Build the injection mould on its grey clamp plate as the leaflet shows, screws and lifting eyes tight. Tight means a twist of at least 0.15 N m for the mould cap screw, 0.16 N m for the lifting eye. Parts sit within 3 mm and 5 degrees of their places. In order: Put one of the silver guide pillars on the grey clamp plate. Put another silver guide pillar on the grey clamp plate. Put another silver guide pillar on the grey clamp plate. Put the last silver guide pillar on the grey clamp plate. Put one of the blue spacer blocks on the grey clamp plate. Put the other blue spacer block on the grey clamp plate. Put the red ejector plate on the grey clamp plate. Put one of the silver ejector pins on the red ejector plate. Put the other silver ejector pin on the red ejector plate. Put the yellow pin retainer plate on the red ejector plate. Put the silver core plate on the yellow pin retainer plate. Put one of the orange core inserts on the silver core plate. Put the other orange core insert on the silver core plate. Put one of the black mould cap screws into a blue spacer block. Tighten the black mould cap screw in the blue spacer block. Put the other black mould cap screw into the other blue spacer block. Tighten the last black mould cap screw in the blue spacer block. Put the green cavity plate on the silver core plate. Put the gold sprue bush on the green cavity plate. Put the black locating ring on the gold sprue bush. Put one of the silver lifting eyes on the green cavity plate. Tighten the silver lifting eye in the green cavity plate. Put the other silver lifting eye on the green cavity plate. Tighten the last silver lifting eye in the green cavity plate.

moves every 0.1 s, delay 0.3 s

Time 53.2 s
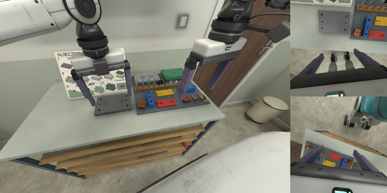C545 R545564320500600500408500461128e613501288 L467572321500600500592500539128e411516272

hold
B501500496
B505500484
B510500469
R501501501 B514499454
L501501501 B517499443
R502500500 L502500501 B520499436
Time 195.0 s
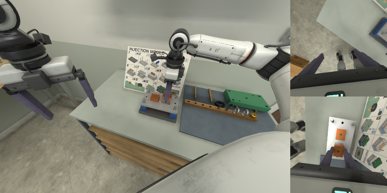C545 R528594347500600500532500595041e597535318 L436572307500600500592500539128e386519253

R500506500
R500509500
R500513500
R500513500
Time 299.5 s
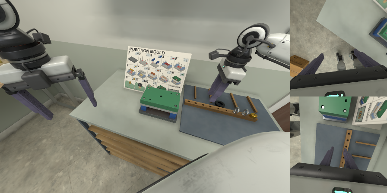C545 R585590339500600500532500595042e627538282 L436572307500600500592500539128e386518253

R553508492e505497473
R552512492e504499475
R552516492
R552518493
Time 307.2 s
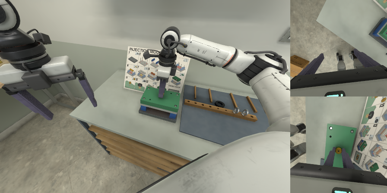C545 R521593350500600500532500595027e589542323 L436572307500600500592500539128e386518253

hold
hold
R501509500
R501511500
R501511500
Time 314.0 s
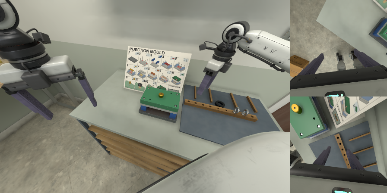C545 R580590353499600500578500562067e621539294 L436572307500600500592500539128e386518253

R545528503500512500500
R543530503500512499500
R539529503500511499500
R533526503501509499500
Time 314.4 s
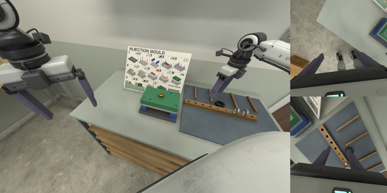C545 R601599354499600500589501545067e626539285 L436572307500600500592500539128e386518252

R522520502501506499500
R511513501501503500500
R504507501
R501502500
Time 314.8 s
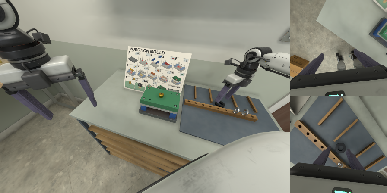C545 R617612356500600500595500531067e628538282 L436572307500600500592500539128e386518252

hold
hold
hold
hold
hold
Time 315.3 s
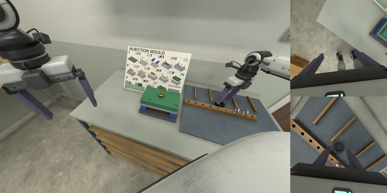C545 R619614356500600500596500530067e628538281 L436572307500600500592500539128e386518253

R500504500
R499508500
R499513500499500500500
R500516500
R500514500
R500509499
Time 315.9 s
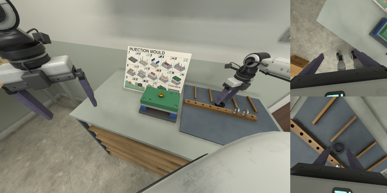C545 R619617356500600500596500530067e628538282 L436572307500600500592500539128e386518253

hold
R500501500
R500500501500500500460
R500500500500500500460
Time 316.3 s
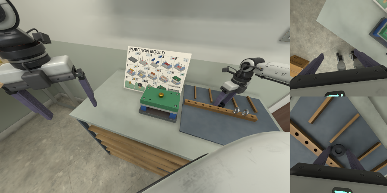C545 R619622356500600499596500530067e627539283 L436572307500600500592500539128e386518253

R500500500500500500460
hold
R500500500500500500460
R500500500500500500490
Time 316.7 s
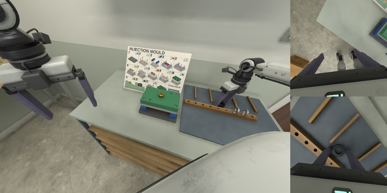C545 R619622356500600499596500530064e627539283 L436572307500600500592500539128e386518253

R500500500500500500490
R500500500500500500490
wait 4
R500493500
R499486500
R496479500500499500500
R491474499500497500500
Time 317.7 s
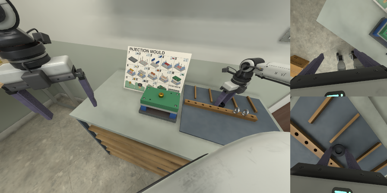C545 R619622355500600499596500530053e627539283 L436572307500600500592500539128e386518253

R478476498500494500500
R464481498500491500500
R455484497500488500500
R451483497500486500500
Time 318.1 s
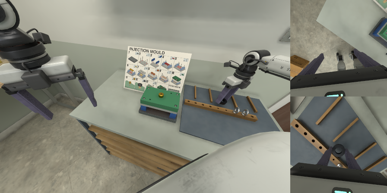C545 R616612355500600500594500533053e628538282 L436572307500600500592500539128e386518252

R450482497500486501500
R450482496499487501500
R450483496499487500500
R450483497500486500500e486500523 Le500500500
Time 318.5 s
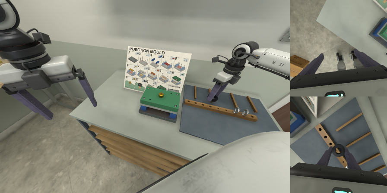C545 R596605354501600500587499550053e626539285 L436572307500600500592500539128e386518253

R450482497500486501500
R450482497500486501500
R450486496499486500500
R449487496500486500500
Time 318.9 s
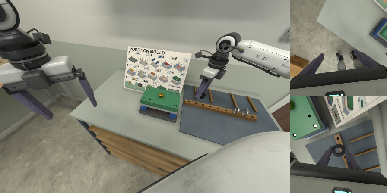C545 R574597353501600500574499567053e621540294 L436572307500600500592500539128e386518252

R449488496500486501500
R449490496500486501500
R448492497500486500500
R449494497500486500500
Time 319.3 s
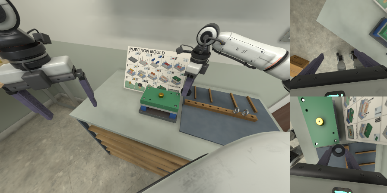C545 R551591351501600500558499581053e611540307 L436572307500600500592500539128e386518252

R456497497500488501500
R466499498500491501500
R479503498500494501500
R490506499
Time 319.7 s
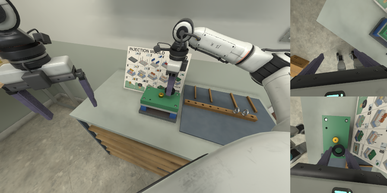C545 R529588350501600500539500592053e596540319 L436572307500600500592500539128e386518252

R497504499500499500500
R500501500
hold
hold
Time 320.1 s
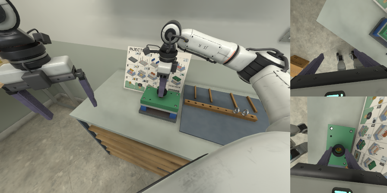C545 R521589349500600500533500595053e589541323 L436572307500600500592500539128e386518253

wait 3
R500503500
R500506500
R500507500
R500507500
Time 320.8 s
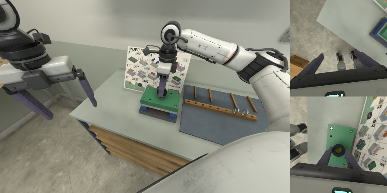C545 R521590349500600500532500595053e588541323 L436572307500600500592500539128e386518253

R500509500e502501499
R500510500e502501499
R500508500e500501500
R500506500
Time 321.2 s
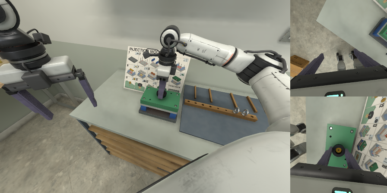C545 R521592349501600500532500595053e589542323 L436572307500600500592500539128e386518253

hold
hold
hold
R500502500500500500513
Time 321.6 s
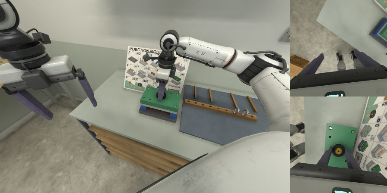C545 R521596350500600500532500595053e589542323 L436572307500600500592500539128e386518253

hold
hold
hold
hold
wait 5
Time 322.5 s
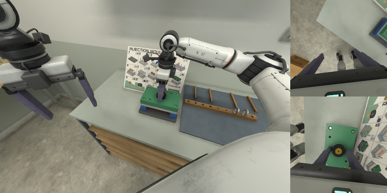C545 R521596350500600500532500595065e589542323 L436572307500600500592500539128e386518253

R500494500
R501486500
R505479499500502500500
R513477498500506500460
R526483497500512500460
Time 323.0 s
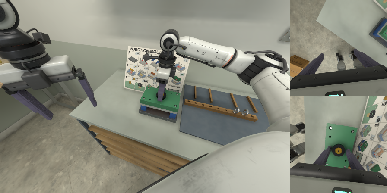C545 R521594350500600500532500595066e589542323 L436572307500600500592500539128e386518253

R540492496500517500460
R548497495500520500466
R553498494500522500500
R554499494500523499500
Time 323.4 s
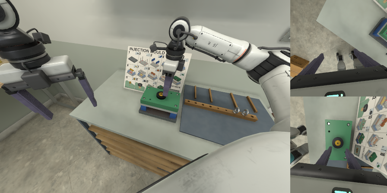C545 R529586348500600500544500590047e594539320 L436572307500600500592500539128e386518253

R554499494499523499500
R554500494499523500500
R554500493500523500500
R554500493500523499500
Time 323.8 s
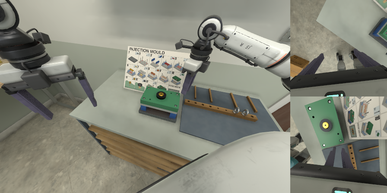C545 R553585346500600500572500569024e611539308 L436572307500600500592500539128e386518253

R554500494500523499500
R554503495500523499500
R553507495500523500500
R552511494500523500500
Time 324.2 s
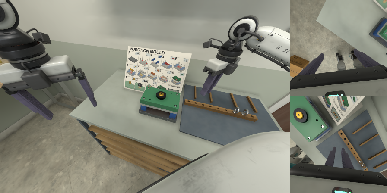C545 R577585343500600500592500540024e623539291 L436572307500600500592500539128e386518253

R552515494500522499500e509499471
R551519495500521499500e507501475
R549522495500521500500
R545522495500519500500
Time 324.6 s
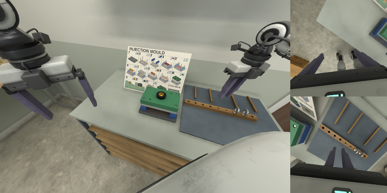C545 R600589340500600500600500505024e630537275 L436572307500600500592500539128e386518253

R540520495500517499500
R528515497500512499500
R517509499500507499500
R508504500
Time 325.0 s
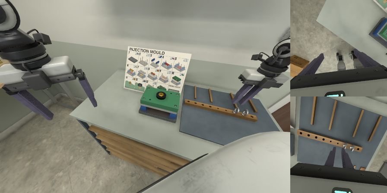C545 R619598338499600500598501478024e632537265 L436572307500600500592500539128e386518253

R502501500501501500500
hold
hold
R500499500
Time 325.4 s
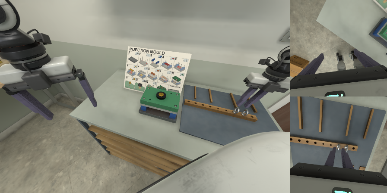C545 R628602337500600499594500466024e633537262 L436572307500600500592500539128e386518253

hold
R500500500
hold
hold
R500506500
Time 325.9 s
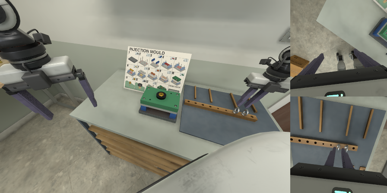C545 R628602337500600500594500465024e633537262 L436572307500600500592500539128e386518253

R500512499
R500519499
R500523500
R500520500
R500513500e500503503
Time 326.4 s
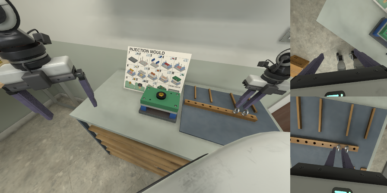C545 R628606337500600500594500465024e633536262 L436572307500600500592500539128e386518253

R500506500e500504502
hold
hold
R500500500500499500476
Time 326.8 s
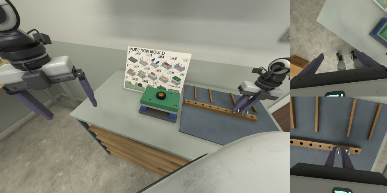C545 R628614337500600500594500465024e633537262 L436572307500600500592500539128e386518253

hold
R500500500
hold
hold
hold
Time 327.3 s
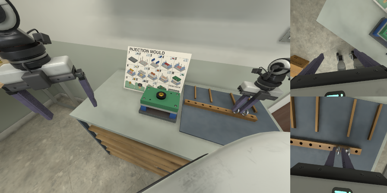C545 R628614337500600500594500466024e633537262 L436572307500600500592500539128e386518253

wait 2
R500494500
R499487500
R497480500500499500500
R492476500500497500500
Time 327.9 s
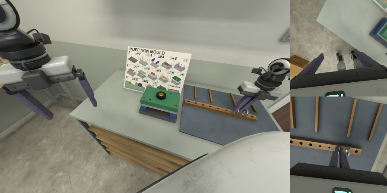C545 R628614337500600500594500466007e633537262 L436572307500600500592500539128e386518253

R481480501499493500500
R469487502499489499500
R459490502500485500500
R453489502500483500500
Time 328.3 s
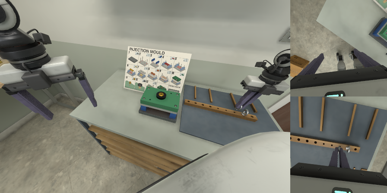C545 R625604337500600500595500469007e633537262 L436572307500600500592500539128e386518253

R451488502500482500500e497505519
R451488503500481501500
R451488503499481501500
R451489502499482501500
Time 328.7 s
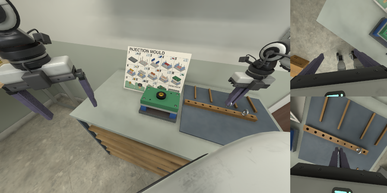C545 R606599338501600500600499493007e632537266 L436572307500600500592500539128e386518253

R451489502500482501500
R451488502500482500500
R451488503500482500500
R451488503500482501500
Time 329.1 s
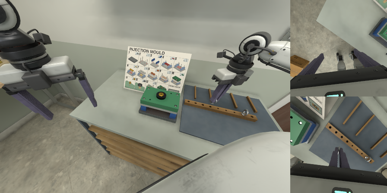C545 R585594339500600500598500521007e629538278 L436572307500600500592500539128e386518253

R451489502500482501500
R451489502500482500500
R451489503500482500500e470496536 Le500500500
R451490503500481501500e466494534
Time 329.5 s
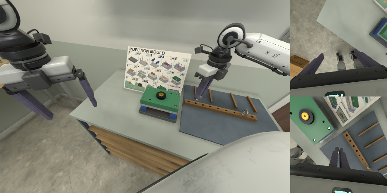C545 R563589340501600500588500548007e622539294 L436572307500600500592500539128e386518253

R451491503500482501500e465495531
R452492502500482501500
R454494502500483500500
R455497502500484500500e464493521
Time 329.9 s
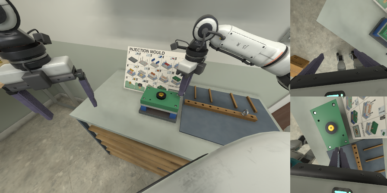C545 R541584342501600500571500571007e608538310 L436572307500600500592500539128e386518253

R455500502500483501500e465488517
R456502502500483501500e464492515
R464506502501487501500e471499511
R475510502501491501500
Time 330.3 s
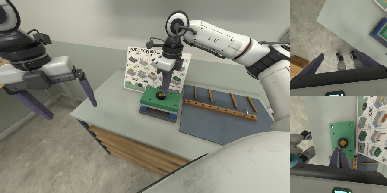C545 R520582343501600500550500586007e591536322 L436572307500600500592500539128e386518253

R486512501500495501500
R494512500500498500500
R499508500500499500500
R500503500
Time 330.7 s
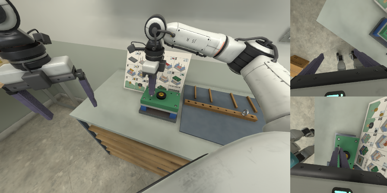C545 R507585343501600500534500594007e578534327 L436572307500600500592500539128e386518253

hold
hold
hold
hold
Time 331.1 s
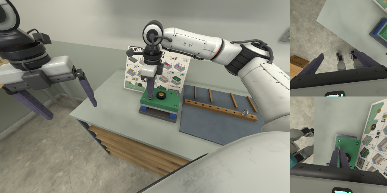C545 R506588344500600500532500595007e577536327 L436572307500600500592500539128e386518253

hold
R500503500
R499506500
R500507500
R500506500
R500506500
R500505500
R500503500
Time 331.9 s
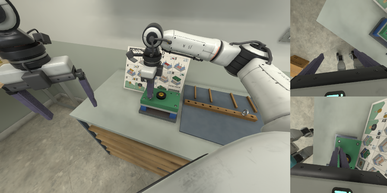C545 R505590344500600500532500595007e577537327 L436572307500600500592500539128e386518253

hold
hold
hold
hold
